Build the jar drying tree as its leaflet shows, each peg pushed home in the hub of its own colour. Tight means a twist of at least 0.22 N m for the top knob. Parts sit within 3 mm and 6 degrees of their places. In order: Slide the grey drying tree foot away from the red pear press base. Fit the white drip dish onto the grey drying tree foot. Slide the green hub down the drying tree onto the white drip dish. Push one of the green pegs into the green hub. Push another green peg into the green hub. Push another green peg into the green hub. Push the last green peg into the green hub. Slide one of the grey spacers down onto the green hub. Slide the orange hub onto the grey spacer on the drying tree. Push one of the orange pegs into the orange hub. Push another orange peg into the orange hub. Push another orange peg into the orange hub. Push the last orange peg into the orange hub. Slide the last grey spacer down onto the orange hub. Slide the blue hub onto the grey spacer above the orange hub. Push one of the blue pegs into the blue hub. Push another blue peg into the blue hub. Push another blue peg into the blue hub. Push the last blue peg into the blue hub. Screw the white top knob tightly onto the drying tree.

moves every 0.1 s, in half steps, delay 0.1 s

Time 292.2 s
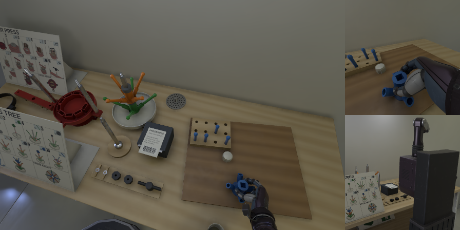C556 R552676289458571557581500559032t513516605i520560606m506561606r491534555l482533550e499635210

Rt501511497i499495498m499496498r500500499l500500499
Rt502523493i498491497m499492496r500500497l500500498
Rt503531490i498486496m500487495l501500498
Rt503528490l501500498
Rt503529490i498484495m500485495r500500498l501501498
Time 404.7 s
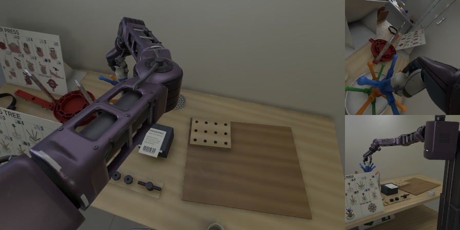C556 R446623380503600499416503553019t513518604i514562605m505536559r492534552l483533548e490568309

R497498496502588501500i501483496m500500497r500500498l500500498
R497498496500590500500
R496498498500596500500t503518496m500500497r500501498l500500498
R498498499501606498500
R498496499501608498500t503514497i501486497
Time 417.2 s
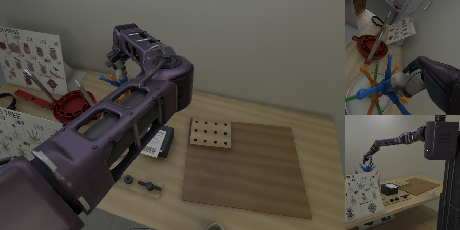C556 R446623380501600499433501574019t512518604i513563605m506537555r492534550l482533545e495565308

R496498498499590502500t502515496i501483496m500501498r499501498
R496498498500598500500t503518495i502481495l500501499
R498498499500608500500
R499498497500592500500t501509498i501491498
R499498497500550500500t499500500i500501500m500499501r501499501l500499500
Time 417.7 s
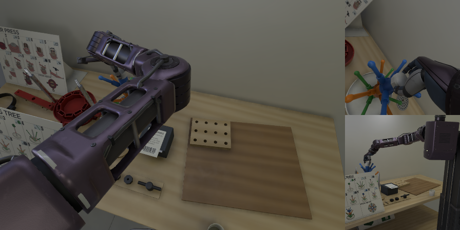C556 R446623380499600499508501600019t512518604i513562605m506538553r491534548l482535543e492567309

R499500497498490499500t500498500i500503500
R499500497498434499500t500497500i500504500
R500498496498404499500
R502498496500398500500i500501500
R501498498500406500500t500498500i500499500m500500502r500500501l501500501
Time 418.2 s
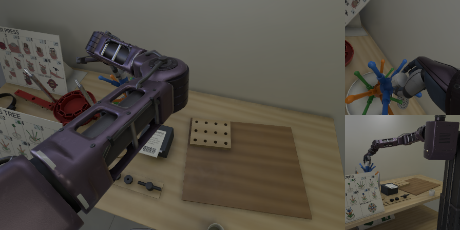C556 R446623380500600498491502600024t512515604i513566605m506537554r492533548l482534543e493566308

R498498499502410501500
R497496501502412501500
R500498500500412500500t501505500i500495500m500500507r499500506l500499506
R500498500500402500500
R496500498502402501500i500501500
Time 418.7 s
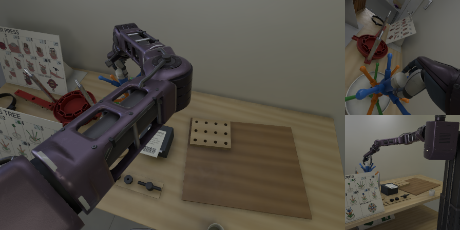C556 R446623380502600499422502563024t512514604i513565605m506537557r492533550l482533545e492567309

R494498495501434503500t501502500i501496500
R495498493500482500500t501508499i502490499m500500499r500501499l500500499
R500498496501538498500t501517496i502484497m500500497r500500497l500500498
R502498496499578497500t502519496i502485497l501500498
R501498494501594498500t502514497i500490498m500500497r500500498l501501498
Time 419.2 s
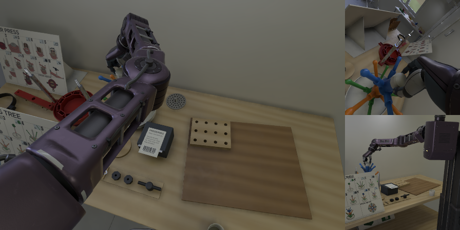C556 R446623381501600500405501533021t512515605i514562605m506537561r492534554l482533549e484570312

R500498496500594500500t502514497i500487497m500500497r500500498l501501498
R498498495502588501500t503516496i501484496r500500498
R497498496502588501500t503516496i502483496m500500497r500500498l500500498
R497498496502590501500r500500498l500500498
R497498496500596500500m500500498r500500498
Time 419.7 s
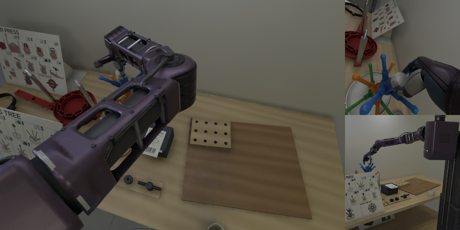C556 R446623380501600498458502591019t512518604i513563605m506537556r492534551l483534546e496564307

R496498498500606500500m500500498r500501498l500500498
R496496498501594498500t501509498i500490498m500500499r500500499l500500499
R496498498501550498500t500501500i500499500m500500501r500500501l500500501
R498498499501494498500t500498500i500502500
R499498497501436498500t501498500i501503500
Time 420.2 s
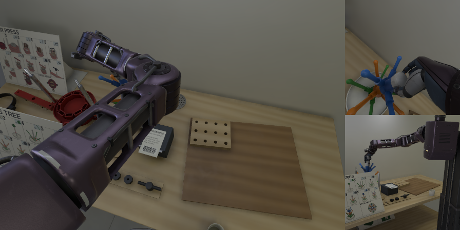C556 R446623380499600498530502595021t511517604i513563605m506537554r492534549l482534544e488571310

R502498496500404500500
R502498496500398500500i500501500
R501498498500404500500t500498500m500500502r500500502l500500501
R498498499502408501500i499499500m500500503l500499502
R500496500502410501500i500498500l500500501
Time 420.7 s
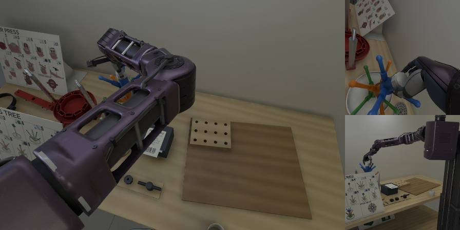C556 R446624380501600498460503592024t512515604i513567605m506537556r492534550l482534545e495565307

R500496500502412501500t501505500i500495500m499500505r500500504l500499504
R498498499502404501500t501505500i500495500
R496500498502400501500i499500500
R494498495502430501500t500501500i501497500
R494498495500476500500t499508499i501490499m500500499r500500499l501501499
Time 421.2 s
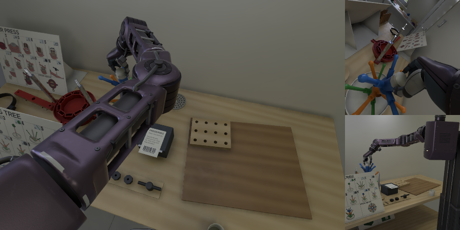C556 R447623381501600500406501534022t513516604i512565605m505537562r492534555l482532550e485571312

R499500497499534497500t500516497i502484497m501500497r500500497l501500498
R504500497499576497500t501521495i502483496e573476472
R502498496501594498500t502518496i502487497m500500497l501500498
R500498496502592501500t503519496i501485496m500500497r500500498l501500498
R497498496502588501500t503517496i501483496r500500498
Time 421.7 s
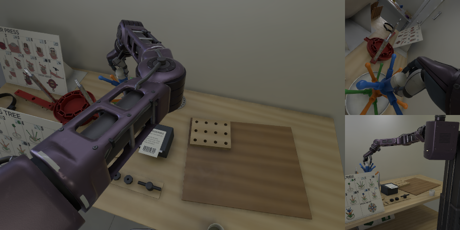C556 R446623380502600499421502561020t512517604i514563605m506537559r492534552l483533548e492567309

R496498496499588502500m500500497r500500498l500500498
R497498496499590502500t504517496r500500498l500500498
R497498496502594501500
R497498496500606500500m500501498r500501498l500501498
R496498498500598500500t502510498i501490498m500500499r500500499l500500499
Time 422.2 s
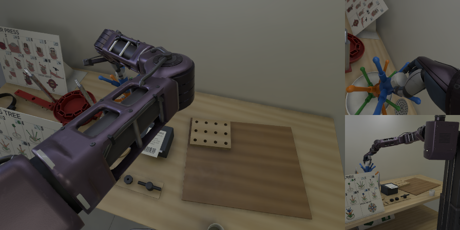C556 R446623380500600498487502599020t512517604i513563605m505537555r492533550l483533545e494565308

R496498498501556498500t499502500i500498500m500500501r500500501l500500501
R499498497501502498500t499498500i500502500
R499498497498442499500t500497500i500503500m500500501
R500500496498404499500
R502500496500398500500t500499500
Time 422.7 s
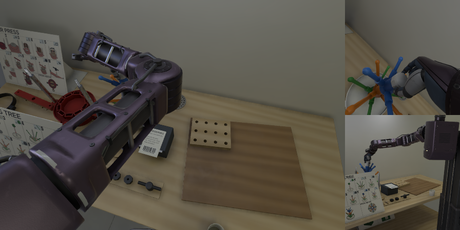C556 R446623380500600498514502599024t512515604i512566605m505537555r492533550l482533545e490568309

R501498498502404501500t500499500i500499500m500500502r500500501l500500501
R498496499502410501500i500499500m500500504r500500503
R500496500500412500500t501499500m500500505l500500501
R500498500499410502500t501505500i501500500m500500505r499500504l500500504
R498498499500404500500i501500500m500500504
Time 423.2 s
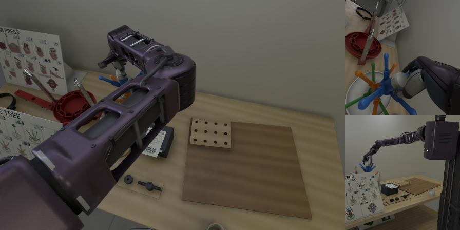C556 R446623380502600499435502576025t512513604i512566605m505537559r492533552l482533546e494565308

R496498498502398501500i500500501
R496498496501426503500t500499500i500499500m500500501
R494498495501466503500t500505499i500493499m500500499
Rt500513497i501487497m500500497r500500498l500500498
R500498496501498498500t501520495i502483496l501500498
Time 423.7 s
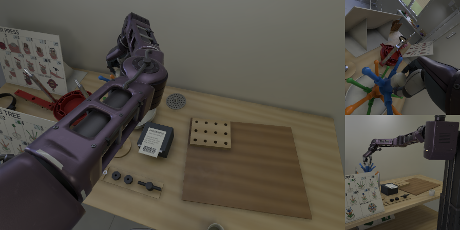C556 R446623380500600500402500521023t514515605i513564605m505537562r491533555l482533550e481571313

Rt500517496i501486497m500500497r500500497
Rt500511498i501490499m500500497l501501498
R499498497499516497500t499508499i500493499r500500498
R500498500499556497500m500500497r500500498l500500498
R501498498501588498500t500509499r500500498l500500498
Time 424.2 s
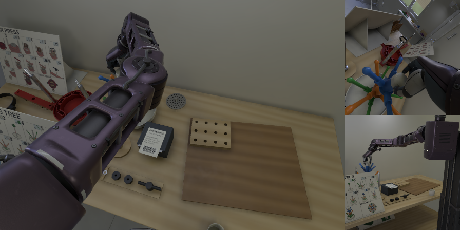C556 R446623380501600500403501524021t513516604i513563605m505537558r491533552l482534547e482571313

R498498495502594501500i501494499m500500497r500500498
R498498495502588501500t502511498i501492499r500501498l500500498
R496498496501586503500t503512498i501488498m500500498r500501498l500501498
R496498496502588501500t504514497i501486497m500501498
R496498498500592500500t504516496i501484496r500501498
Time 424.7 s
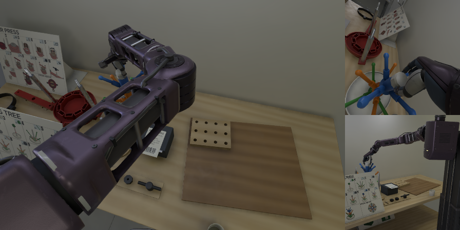C556 R446623380501600499446502584019t511518604i513563605m505537554r492534549l482534544e495564307

R496498498500600500500t504517496i502482496l500501499
R498498499502608501500t504515497i502484497
R496498498503584499500t501507499i501493499
Rt499500500i500501500r500499501l500499501
R498498499499478497500t500497500i500503500
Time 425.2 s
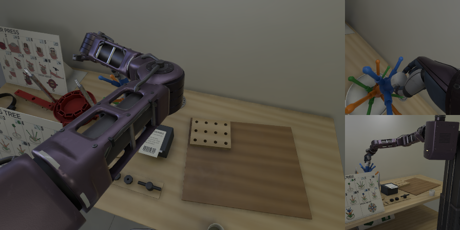C556 R446623380499600499525501597020t512518604i512563605m505538553r492535547l481535543e489570309

R498498499498424499500
R501500498498400499500
R504500497500402500500
R503498499500406500500i500499500
R500496500500410500500t500498500m500499503r500500502l501500501
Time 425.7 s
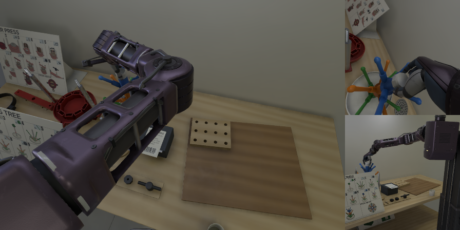C556 R446624380501600498470502595024t512515604i512566605m505538553r492534548l481534544e495566307

R499496502502412501500m500500505l501499503
R498498499499410502500t501505500i500495500m500499509r500500507l501499506
R499500497500402500500t501505500
R497498496501408503500t501505500i501500500
R496498496501444503500i501496500
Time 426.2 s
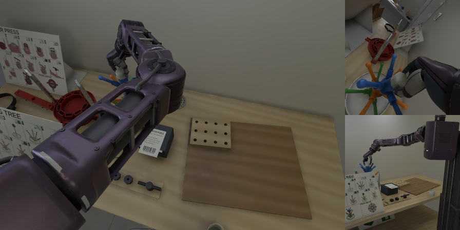C556 R446623380502600499410502544021t512516605i512564605m505536561r492534554l482533549e488570310

R496498496500492500500t500510498i502489498m500500499r500500498l500500499
R501498498500548496500t501518496i502483496m500500497l500500498
R502498496500584496500t501520495i502484496e578472470
R500498496501594498500t501520495i501483496m500500497r500500498l501500498
R498498495502588501500t502519495m500500497r500500498l501500498
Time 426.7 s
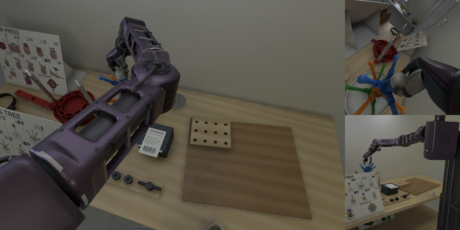C556 R446623380502600499414503550019t513517605i513561605m505536559r492534554l482533548e489569310

R497498496502586501500r500500498
R497498496502588501500m500500497r500500498l500500498
R497498496502590501500
R496498498502598501500t503517496m500500498r500500498l500500498
R498498499500610500500
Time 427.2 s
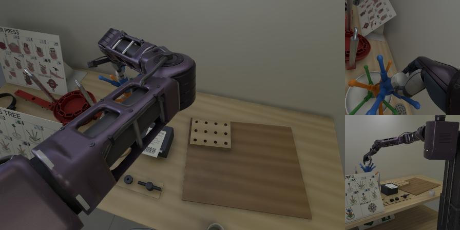C556 R446624380501600499473501596018t512518604i512562605m505537555r492534551l482533546e495565308

R499498497500590500500t501509498i501491498
R499498497501548498500t500501500i499500500m500500501r500500501l500500501
R499498497501488498500t501498500i500502500
R500498496500432500500t502497500i500504500
R502498496498402499500
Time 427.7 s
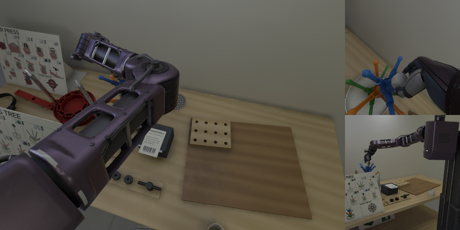C556 R446624380500600499524501597021t510516604i512564605m505537555r492533550l482533545e489570310

R502498496498398499500
R499498497500404500500
R498498499499408502500t500499500i500499500m500500501r500500501l500500501
R500498500499412502500m500500504r500500503
R497498501501410503500t501505500i501495500m500500507r500500505l500500504
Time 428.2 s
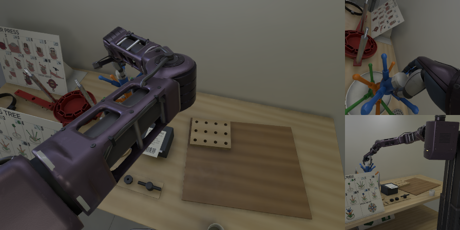C556 R446624380502600499445502583025t512514604i512566605m505537556r492533551l482533546e495565307

R498498499502404501500
R496498498502402501500i501500500
R496498496500436500500t500504499i500494499r500501500
R494498495500482500500t500510498i501487498m500500497r500500498l500500498
R499498497501536498500t501518496i502483496l501500498
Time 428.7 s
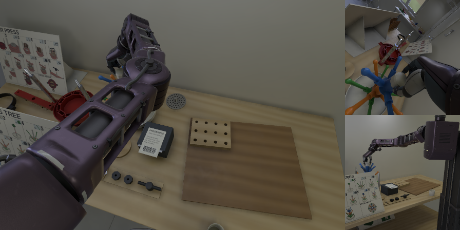C556 R446623381501600500403501523021t514516604i513564605m505536563r492533556l482533550e481571313

R501498498501578498500t501519496i502486497r500500497
R502498496501594498500t502521495i501485496m500500497l501501498
R500498496500592500500r500500498l500500498
R497498496502586501500t506518496m500500497r500500498l500500498
R497498496502586501500m500500497r500500498l500500498
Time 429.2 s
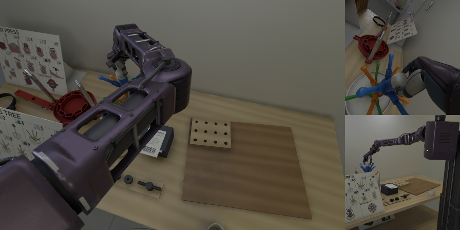C556 R446624380502600499431502573019t509518604i513562605m505537558r492534552l483534546e494566308

R499498497502590501500
R500498500502586501500t509518496m500500498r500500498l500500498
R499498497500500500500
Rt512518496m500501498r500501498l500501499
hold
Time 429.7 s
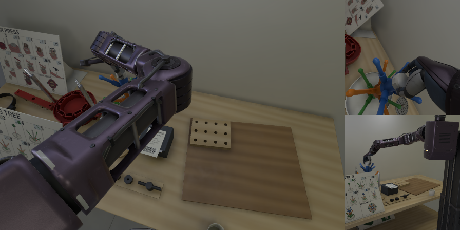C556 R446624380501600499478501598018t507518604i513562605m505537555r492533549l482534544e494566308

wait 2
Rt508518496i501484497r499501499l500501499
Rt504509499i500492499
Rt500499500i501500500r500499500l500499500
Rt500497500i500502500r501499501l500499501
Rt500497500i500502500
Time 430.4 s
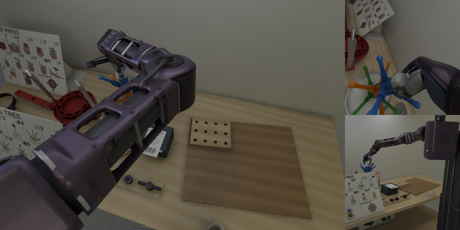C556 R446624380501600499469501595020t511517604i513563605m505538553r492535548l482535543e495565307

hold
hold
R499498497500498500500t500498500i500502500
R499498497502492501500
R499498497502486501500t501497500i500501500m500500501
R501498498502482501500t501498500m500499504r499500502l501499502
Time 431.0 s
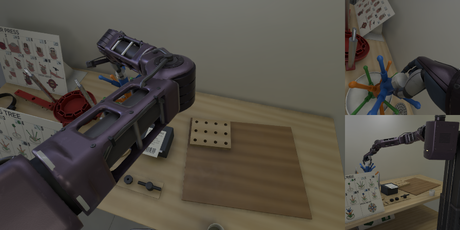C556 R446624380500600499467501594026t511513604i513566605m505538553r493534549l482534544e495565307

R499496497502482501500m500499506r499501504l501498503
R499496497500486500500t501500500m500499506r499500504l500499504
R498498499500492500500m500500505
Rr500500502l500500502
Rm500500502r500500502
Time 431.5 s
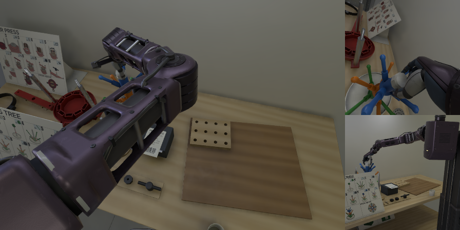C556 R446623380500600500455500589027t512512604i513566605m505536560r492534553l482533547e496564307

Rl500500501
Rm500500501l500500502
Rt501507500i500493500r500500501
Rt501512500i500488500
Rt501512500i500488500
Rt500505499i500495499
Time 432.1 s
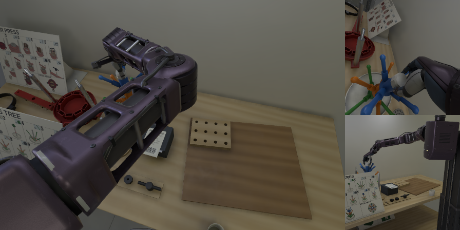C556 R446623380500600500455500589020t513516605i513562606m505536562r492534555l482533550e496564307

Rt501516496i502484495m500500498r500500498l500500498
Rt503526491i504473490m500500497l501500498
R499498497500502500500t503528490i504472489r500500498
R499498497500510500500t503530490i504470489m500500497r500500498l501501498
R499498497500518500500m500500497r500500498l501500498
R499496497500522500500r500500498
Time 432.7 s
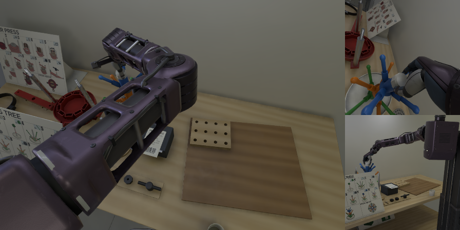C556 R446623380500600500457500590018t512518604i512561605m505536559r492534553l483533548e496564307

R497498496500522500500m500500497r500500498l500500498
R496498496501522498500
R496498496501522498500t505530489m500500498r500500498l500500498
Rt507529489m500500498r500500498l500500498
hold
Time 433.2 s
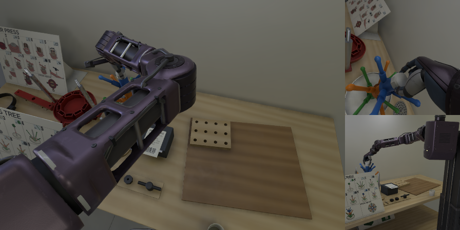C556 R446623380500600500476500597018t509518604i518560606m505537555r492534550l482533545e495565307

Rt510529490m500501498r500501498l500501499
hold
hold
R497498496498506499500t511530489i499470488r500501499l500501499
R497498496498512499500
R497498496500518500500
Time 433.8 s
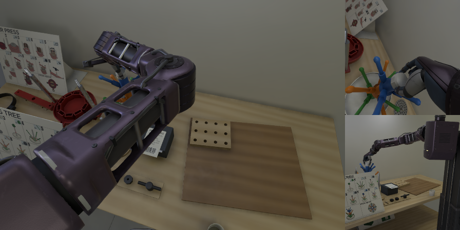C556 R446623380500600500480500598018t509518604i515561605m505538553r492535547l482535543e495566307

R502496496500520500500t514530489i503471489
R504496497500520500500
R502496496500514500500
R497496496500510500500i499470488r499501500
R495498497500508500500
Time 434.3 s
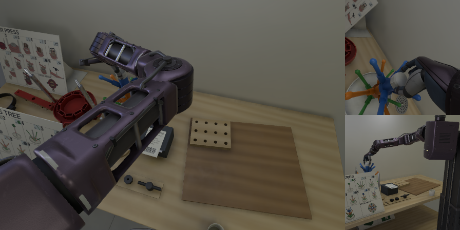C556 R446623380500600500493500600018t510518604i520560606m505538553r492536547l482535543e494567308

R496498496500508500500t513530489
R499496497500508500500t516531489
R499496497498508499500
R499496497498508499500
R499498497500510500500t518531488
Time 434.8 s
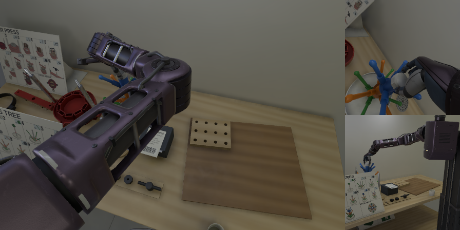C556 R446623380500600500498500600018t509518604i517560605m505538553r491536547l482535543e493567308

R499498497500500500500
hold
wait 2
R497498496
Rt512526492i499475491
Rt506510498i499490498
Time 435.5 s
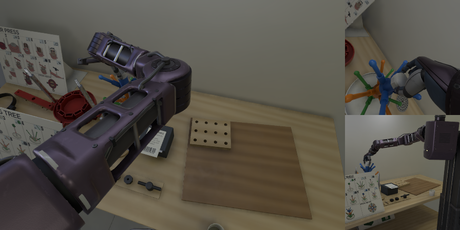C556 R446623380500600500497500600018t510518604i517560605m505538553r491536547l482535543e493567308

Rt500499500i501501500
Rt501497500i502503500
Rt501495500i501505500
Rt503494500i499505500m500499504r500500502l500499501
R499496497t502493500i497508500m500499506r500498505l500498504
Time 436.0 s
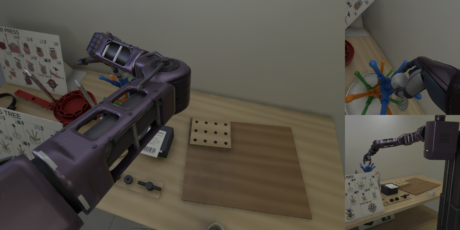C556 R446623380500600500498500600023t509515604i517564606m505538553r491536547l482535543e493567308

R499474497t502492500i497508500m500498506r500499503l500499503
R504450500i497505500m500500505r500498505l500499503
R529434508t501497500m500500504r500499504l501500504
R559434516m500501503
R586450525l501500503
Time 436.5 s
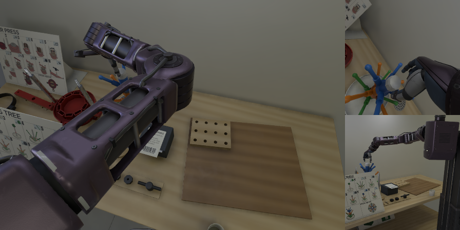C556 R448615381500600500498500600036t512505604i513573606m505536560r491534553l482533547e495564308

R604470530r500500501
R607480532
R603482532
R585486527
R563490518
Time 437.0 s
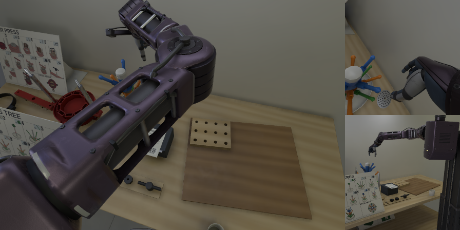C556 R473607389500600500498500600037t512505604i513573606m505537562r491534555l482533550e502555304

R532494507
hold
hold
hold
hold
hold
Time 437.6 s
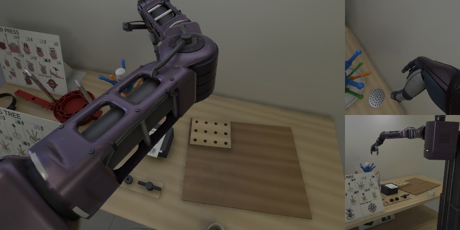C556 R482606392500600500498500600037t512505604i513573606m505537562r491534555l482533550e502554304

hold
hold
hold
R498498499
hold
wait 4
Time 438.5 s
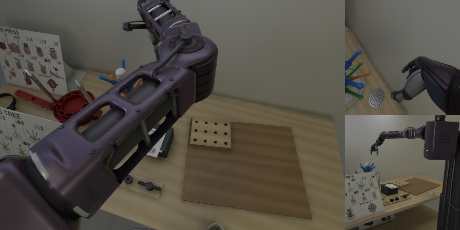C556 R482606392500600500498500600037t512505604i513573606m505537562r491534555l482533550e502554304

hold
hold
hold
hold
hold
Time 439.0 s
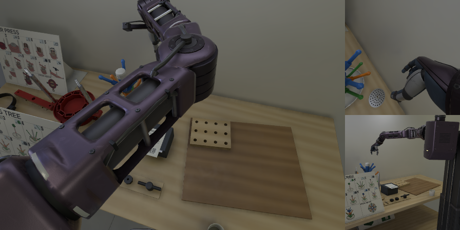C556 R482606392500600500498500600037t512505604i513573606m505537562r491534555l482533550e502554304

done
